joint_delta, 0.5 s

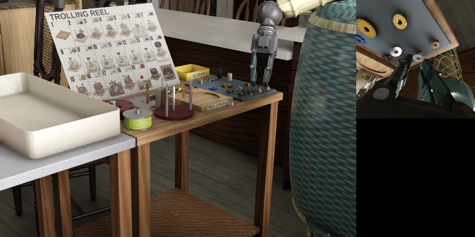R joints 161 61 13 126 -34 -62 89, 502 -289 53, -23 52 -83, -91 -41 -1, 26. Torso joints 437. Camera -363 1101 473, 62 -71 -33, -75 -66 1

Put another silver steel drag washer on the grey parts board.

R487494501496504500497496
